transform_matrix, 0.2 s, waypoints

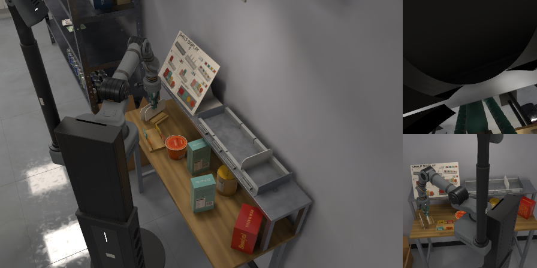R 643 28 118, 1 1 -100, -43 -90 -1, 7. Base. Camera -974 -605 1512, 72 15 -68, 24 -97 4
matrix: 0.902 -0.432 0.013 0.643 -0.432 -0.902 0.010 0.028 0.007 -0.014 -1.000 0.118; gripper: 0.007
base: 0.000 0.000 0.000

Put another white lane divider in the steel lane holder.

matrix: 0.894 -0.448 0.010 0.609 -0.448 -0.894 0.009 0.013 0.005 -0.013 -1.000 0.151; gripper: 0.000
